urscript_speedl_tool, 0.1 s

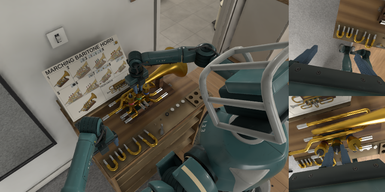R -58 855 690, 1 100 0, 77 0 64, 21. L -184 790 327, 0 100 1, 77 0 64, 110. Base. Camera 1037, -2 80 60, 100 3 0

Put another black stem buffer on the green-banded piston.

speedl(in_tool([0.000, 0.001, 0.000, 0.04, 0.00, -0.04]), a=5) # right
rq_move(171) # right
speedl(in_tool([0.000, 0.000, 0.000, 0.00, 0.00, 0.00]), a=5) # left
rq_move(0) # left
set_base([0.000, 0.000, 0.00])
